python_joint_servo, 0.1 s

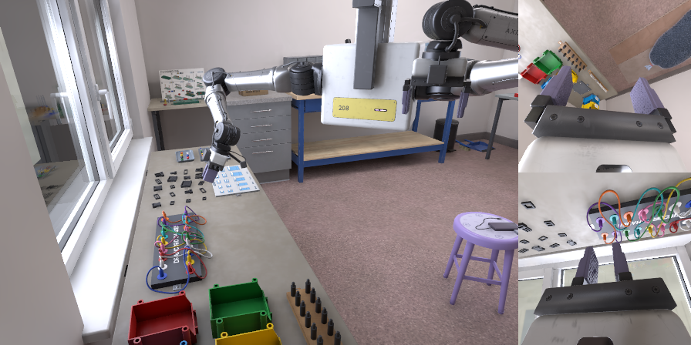R joints 74 88 -106 129 39 -70 104, 358 -476 177, 31 -34 -89, 73 68 0, 26. L joints 107 51 -83 117 109 -103 69, 430 221 482, 0 0 -100, 0 100 0, 94. Torso joints 355. Base. Camera 1225 250 634, -80 -47 -37, -49 87 -4
right.servo_j([1.288, 1.535, -1.849, 2.253, 0.673, -1.227, 1.816])
right.gripper.move(0.026)
left.servo_j([1.863, 0.884, -1.443, 2.038, 1.904, -1.796, 1.204])
left.gripper.move(0.094)
torso.move(0.355)
base.move(0.000, 0.000, 0.000)

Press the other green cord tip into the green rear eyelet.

right.servo_j([1.275, 1.627, -1.833, 2.404, 0.652, -1.289, 1.840])
